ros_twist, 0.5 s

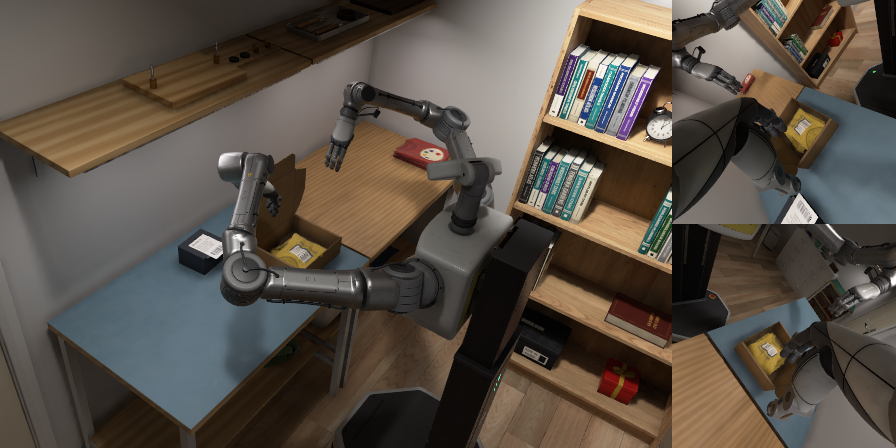R 611 -266 1078, 17 -2 -99, -33 94 -7, 71, tips 11 7 134, 25 95 136, 7 95 136, -12 95 132. L 605 164 1081, 19 0 -98, 30 95 6, 76, tips 12 -8 135, 25 -99 136, 6 -100 135, -11 -101 131. Base. Camera -305 1283 2161, 40 -69 -60, -82 -56 10

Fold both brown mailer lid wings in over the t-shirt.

right_twist: {linear: {x: 0.043, y: 0.037, z: 0.007}, angular: {x: -0.03, y: -0.10, z: 0.53}}
right_gripper: {position: 0.069}
right_thumb: {thumb_x: -0.001, thumb_y: 0.002, thumb_z: 0.000}
right_index: {index_x: 0.000, index_y: -0.001, index_z: 0.000}
right_middle: {middle_x: 0.000, middle_y: -0.002, middle_z: 0.000}
right_ring: {ring_x: 0.000, ring_y: -0.001, ring_z: 0.000}
left_twist: {linear: {x: 0.048, y: 0.001, z: 0.003}, angular: {x: 0.06, y: -0.05, z: -0.56}}
left_gripper: {position: 0.064}
left_thumb: {thumb_x: 0.004, thumb_y: -0.028, thumb_z: -0.001}
left_index: {index_x: -0.001, index_y: 0.019, index_z: -0.001}
left_middle: {middle_x: 0.000, middle_y: 0.013, middle_z: 0.000}
left_ring: {ring_x: 0.000, ring_y: 0.012, ring_z: 0.000}
cmd_vel: {linear: {x: 0.000, y: 0.000}, angular: {z: 0.000}}
